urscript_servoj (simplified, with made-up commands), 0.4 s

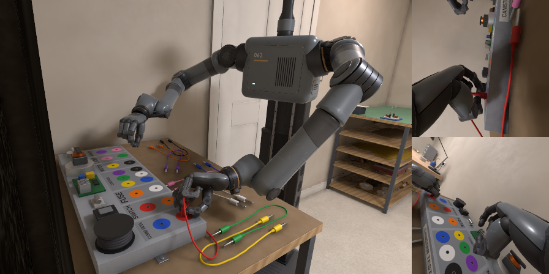R joints 4 68 -29 110 37 -9 25, 596 -277 136, 44 24 -86, 77 39 51, 9, tips 17 28 108, 26 64 109, 6 44 75, -13 40 67. L joints 73 34 -121 70 -52 -45 116, 680 26 55, 83 5 -56, -34 84 -43, 0, tips 11 -36 106, 25 -55 110, 6 -45 64, -14 -43 57. Torso joints 752. Base. Camera 1086 384 408, -78 -56 -28, -60 80 4
right: servoj([0.0657, 1.1845, -0.5090, 1.9256, 0.6424, -0.1644, 0.4384])
right: rq_move(231)
right: set_thumb([0.017, 0.028, 0.108])
right: set_index([0.026, 0.064, 0.109])
right: set_middle([0.006, 0.044, 0.075])
right: set_ring([-0.013, 0.040, 0.067])
left: servoj([1.2684, 0.5979, -2.1061, 1.2207, -0.9040, -0.7864, 2.0271])
left: rq_move(255)
left: set_thumb([0.011, -0.036, 0.106])
left: set_index([0.025, -0.055, 0.110])
left: set_middle([0.006, -0.045, 0.064])
left: set_ring([-0.014, -0.043, 0.057])
set_torso([0.752])
set_base([0.000, 0.000, 0.0000])

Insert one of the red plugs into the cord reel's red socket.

right: servoj([0.0668, 1.1854, -0.5097, 1.9258, 0.6431, -0.1655, 0.4387])
right: set_thumb([0.017, 0.028, 0.107])
right: set_index([0.025, 0.064, 0.109])
left: servoj([1.2976, 0.6443, -2.1078, 1.3231, -0.8624, -0.8088, 1.9670])
left: rq_move(226)
left: set_thumb([0.019, -0.027, 0.108])
left: set_index([0.026, -0.066, 0.109])
left: set_middle([0.006, -0.044, 0.074])
left: set_ring([-0.013, -0.040, 0.067])
set_base([0.000, 0.000, 0.0003])
